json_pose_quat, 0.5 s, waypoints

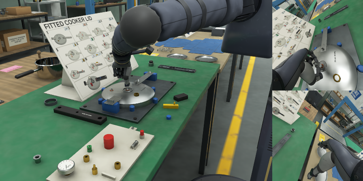R 418 -437 253, 0 0 -100, 100 0 0, 96, tips 15 -12 123, 21 106 124, 4 106 125, -13 107 122, -28 104 102. L 452 243 68, 0 0 -100, -64 77 0, 8, tips 18 -31 106, 19 -62 108, 6 -45 63, -10 -43 56, -22 -42 51. Camera -138 1005 457, 53 -75 -39, -82 -58 -1
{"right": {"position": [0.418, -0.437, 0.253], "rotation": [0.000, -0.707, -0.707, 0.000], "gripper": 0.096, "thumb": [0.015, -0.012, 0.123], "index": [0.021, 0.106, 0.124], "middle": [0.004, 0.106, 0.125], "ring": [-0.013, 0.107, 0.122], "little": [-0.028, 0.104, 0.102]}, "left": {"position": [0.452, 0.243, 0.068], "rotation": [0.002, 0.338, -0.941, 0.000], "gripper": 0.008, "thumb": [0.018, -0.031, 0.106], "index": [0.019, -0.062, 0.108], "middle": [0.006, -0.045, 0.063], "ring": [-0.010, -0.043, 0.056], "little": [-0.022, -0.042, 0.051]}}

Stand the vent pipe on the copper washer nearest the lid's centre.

{"right": {"position": [0.417, -0.436, 0.253]}, "left": {"position": [0.454, 0.241, 0.059], "rotation": [-0.002, 0.336, -0.942, 0.002], "gripper": 0.000, "thumb": [0.018, -0.038, 0.103], "index": [0.020, -0.052, 0.103], "ring": [-0.011, -0.044, 0.055], "little": [-0.021, -0.041, 0.052]}}
